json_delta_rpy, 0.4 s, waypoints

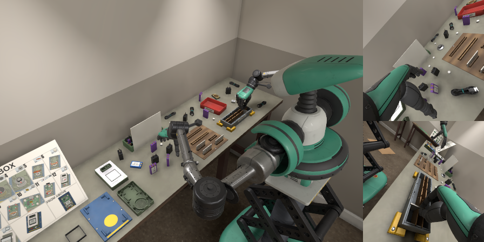R 498 -284 43, -1 11 -99, 7 99 11, 0, tips 15 41 124, 16 54 125, 6 45 63, -10 43 56, -22 42 51. L 459 328 143, 0 1 -100, -97 25 0, 96, tips 15 12 123, 21 -106 124, 4 -106 125, -13 -107 122, -28 -104 102. Base. Camera -204 863 964, 58 -52 -62, -67 -74 0

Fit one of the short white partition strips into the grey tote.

{"right": {"position": {"x": 0.3, "y": -0.5, "z": -7.1}, "rotation": {"roll": 0.4, "pitch": -0.4, "yaw": -0.6}, "grip": 0.01, "thumb": {"thumb_x": 3.5, "thumb_y": 11.0, "thumb_z": -3.6}, "index": {"index_x": 1.9, "index_y": -12.4, "index_z": -4.9}, "middle": {"middle_x": 0.0, "middle_y": 0.0, "middle_z": -0.2}, "ring": {"ring_x": -0.1, "ring_y": 0.3, "ring_z": -0.3}, "little": {"little_x": 0.6, "little_y": -0.6, "little_z": 0.0}}, "left": {"position": {"x": 0.2, "y": 0.2, "z": 0.7}}}
